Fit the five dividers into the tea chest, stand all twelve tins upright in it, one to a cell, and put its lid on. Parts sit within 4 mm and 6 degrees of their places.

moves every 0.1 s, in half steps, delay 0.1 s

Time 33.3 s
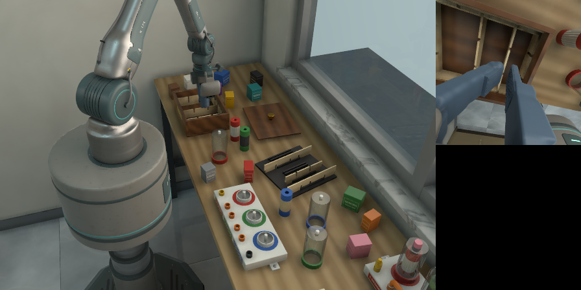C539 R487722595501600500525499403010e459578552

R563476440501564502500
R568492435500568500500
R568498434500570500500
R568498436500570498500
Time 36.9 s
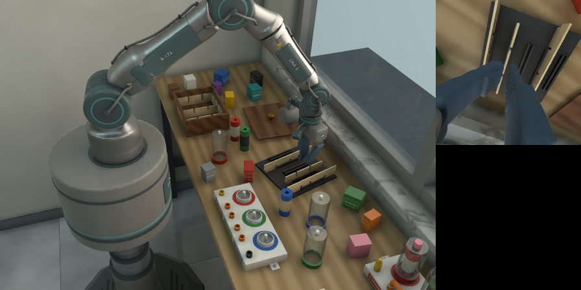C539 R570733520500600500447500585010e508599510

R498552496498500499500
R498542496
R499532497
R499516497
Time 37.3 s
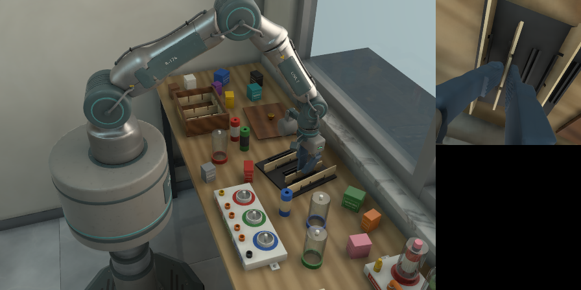C539 R570744520500600500447500585010e512605510

R498504499
hold
R497498501500500500490
hold
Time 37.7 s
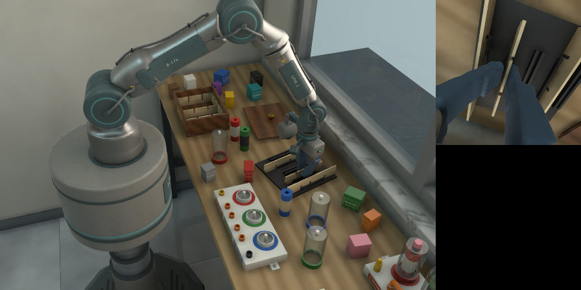C539 R570745520500600500447500585010e512605510

hold
hold
hold
hold
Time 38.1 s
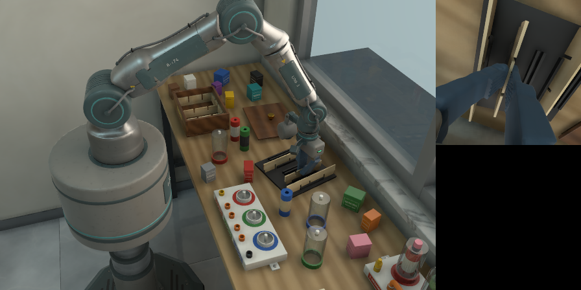C539 R570745520500600500447500585003e512606511

hold
hold
R498470499
R498438499
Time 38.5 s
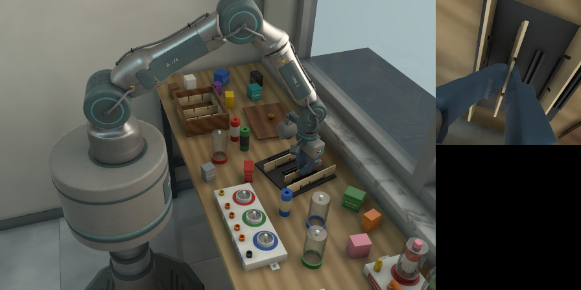C539 R570745520500600500447500585003e512606511

R498398499
R495380504500496500500
R478382524502480501500
R454406547501460503500
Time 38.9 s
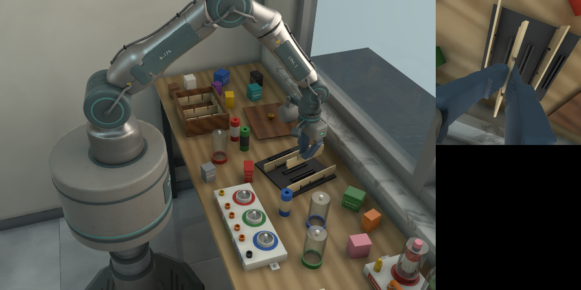C539 R569725520501600500445501584003e505594509

R434446569499444502500
R423478582499434502500
R419498586499430501500
R422498586501430502500
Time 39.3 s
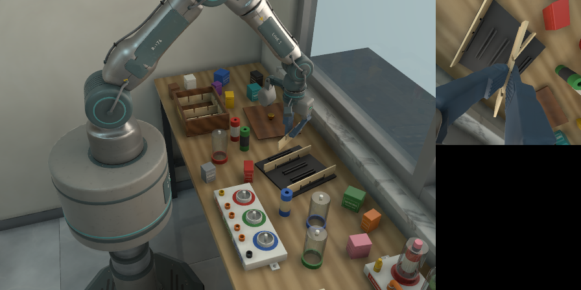C539 R556716534500600499417501556003e494583515

R420498585501430502500
R421498585503430501500
R419498585501430502500
R421498584500430502500
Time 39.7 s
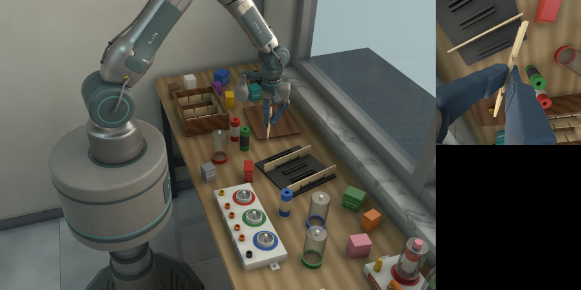C539 R539716554501600499400501504003e484579527

R419496583500430502500
R421498582502430502500
R422498582502430500500
R421498583502430501500
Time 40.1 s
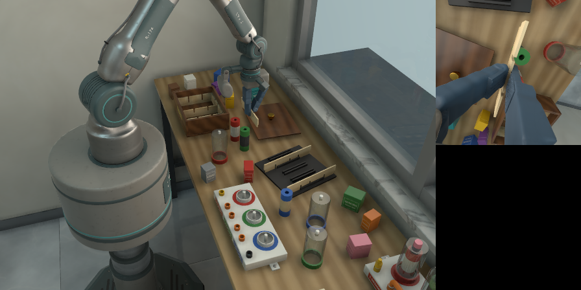C539 R523716571501600499410500456003e476577536

R421496584502430501500
R421496584502430501500
R422496583502430501500
R422498583501430501500
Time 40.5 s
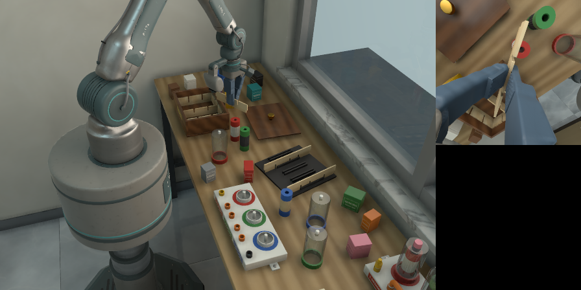C539 R507716589502600499442500418003e467577545

R422498583501430502500
R420498584501432502500
R421498584501432502500
R422500582502430501500
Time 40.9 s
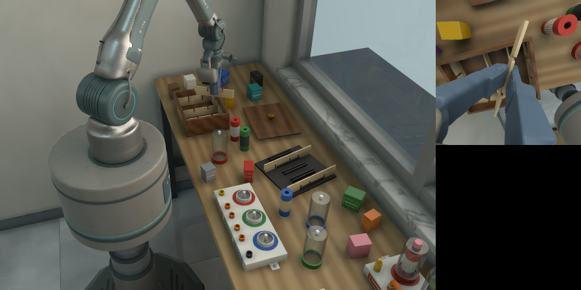C539 R493716604501600499481500402003e461578551

R424510581502432502500
R430526572502438500500
R452546547502460500500
R479554520502482500500
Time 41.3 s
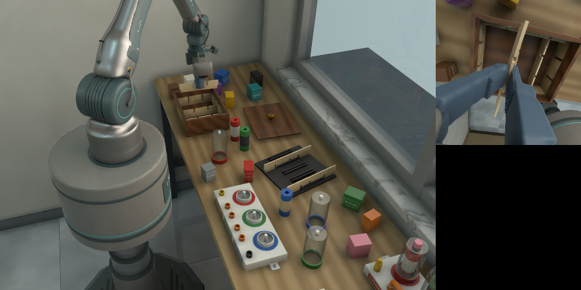C539 R479720619501600500527500404003e454583561

R495538503
hold
R499498497500500500500
hold
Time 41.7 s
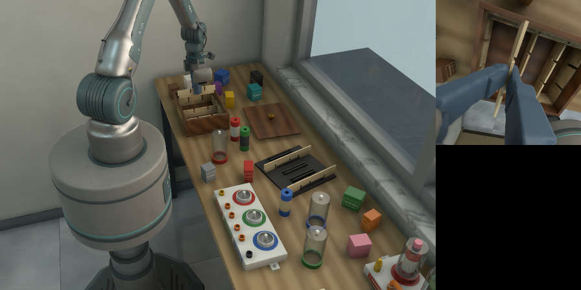C539 R477727621501600501530500405003e454588566

hold
R501504498501500490500
R503510499501500484500
R500514500500500485500
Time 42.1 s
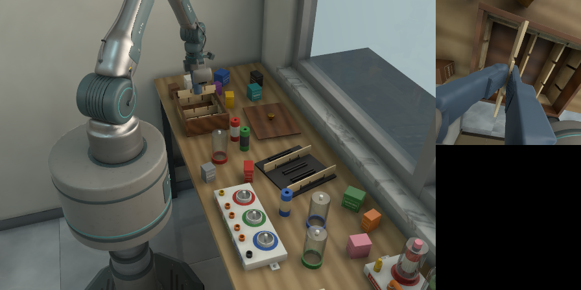C539 R478728621506600501531499405003e452588567

R498514499
R497510497
R495504496
R495504496498500508500
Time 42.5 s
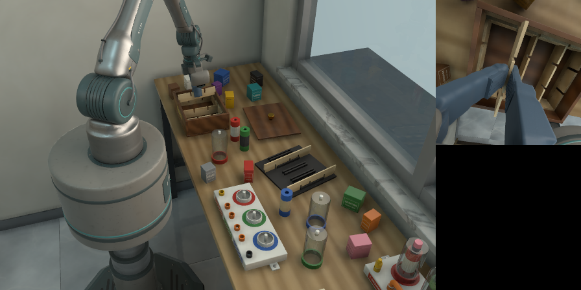C539 R478731621509600501530498405003e452590568

R497508497495500515500
R499512497
R501510498
R498514499
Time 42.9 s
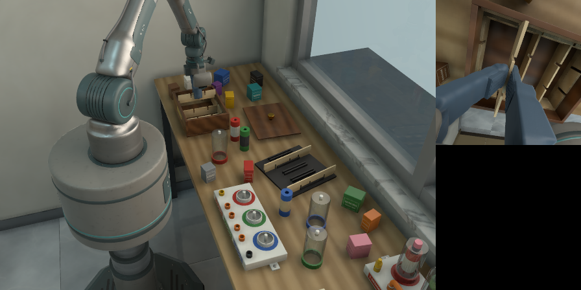C539 R478733621502600498531498405003e454592569

R499518497
R499520497
R499516497
R498512499
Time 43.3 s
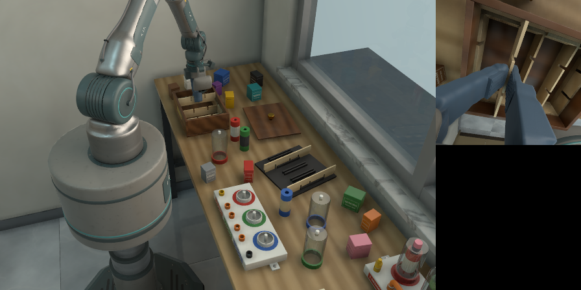C539 R478737621502600498531498405003e455595571

R498508499
hold
hold
hold
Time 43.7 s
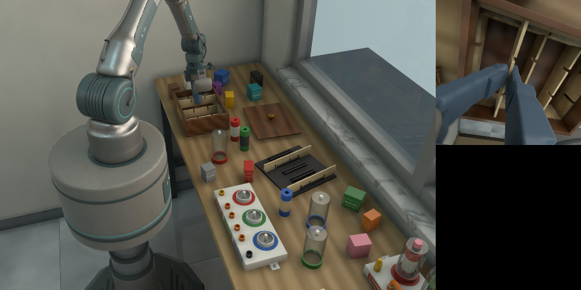C539 R478739621502600498531498405003e455596572

hold
R499498497
hold
R499498496
hold
R499496497
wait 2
R497504497
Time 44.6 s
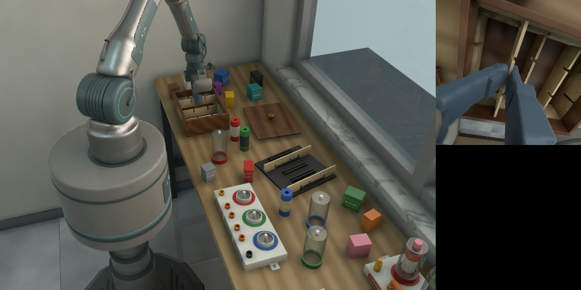C539 R478739621502600498531498405003e456596572

R496514499501500498500
R496520499
R497520497
R497518497
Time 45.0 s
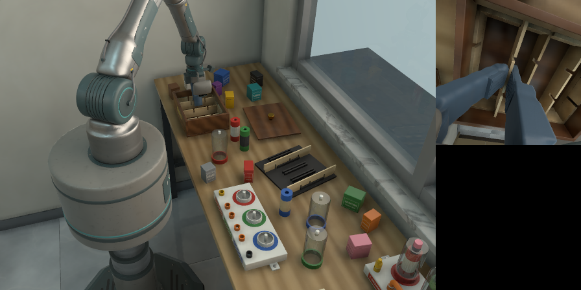C539 R478742621503600499530498405003e456598574

R497514497501500503500
R499510497
R499508497499500502510
R499504497500500500504
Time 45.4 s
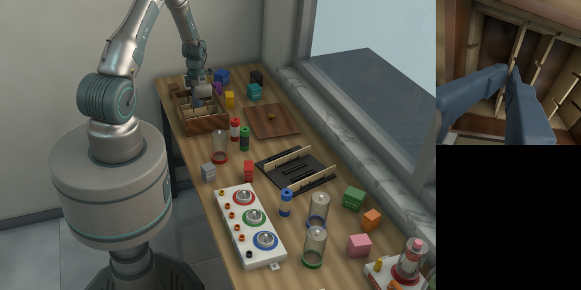C539 R478745621502600499531498405003e457600574

hold
hold
hold
hold
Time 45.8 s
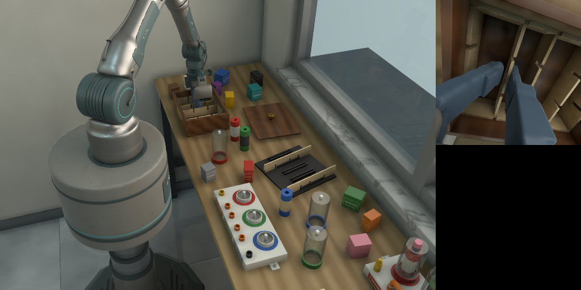C539 R477745621501600499531498405010e457600575

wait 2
R499464497
R499426496
R499386496
R505378491501504503500
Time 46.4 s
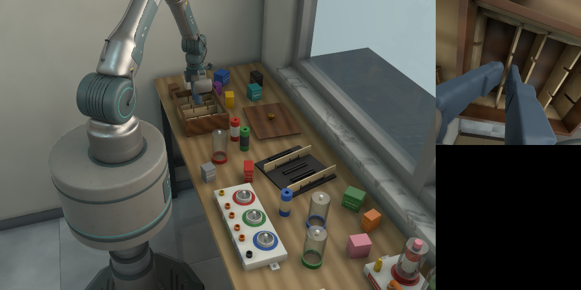C539 R477733620502600499531499405010e455592569

R529402469501524503500
R559442439501548502500
R579476417500564502500
R584490411500568500500
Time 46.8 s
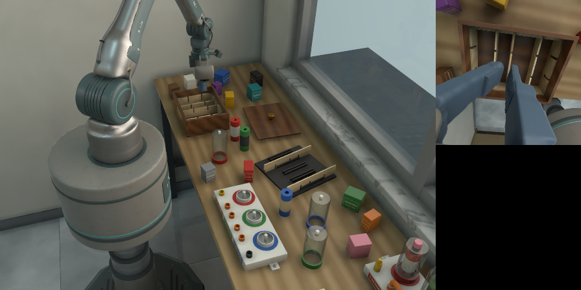C539 R485720613500600500510500400010e456583560

R583498410500570500500
R584498410500570498500
R585498408498570498500
R584498409497570499500
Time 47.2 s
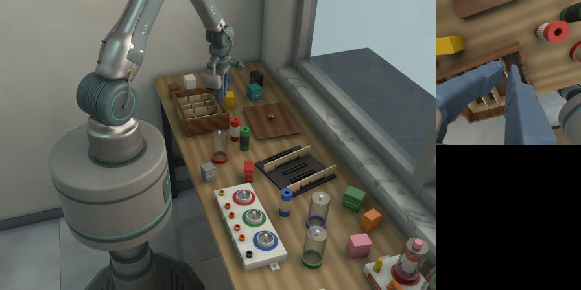C539 R503720595500600501462500408010e466580550

R585496411499570498500
R585496411499570498500
R584496410499568498500
R584498411499568499500
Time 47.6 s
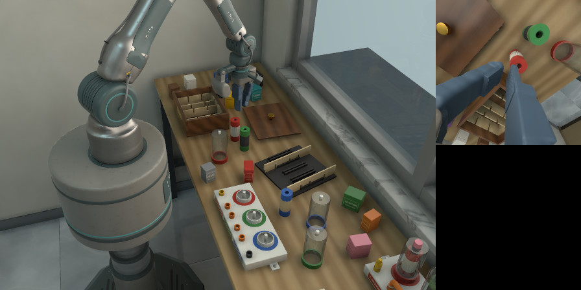C539 R520719577499600500423500437010e475579541

R586498411498570499500
R586498410498570499500
R585498411499570497500
R585498410499568498500
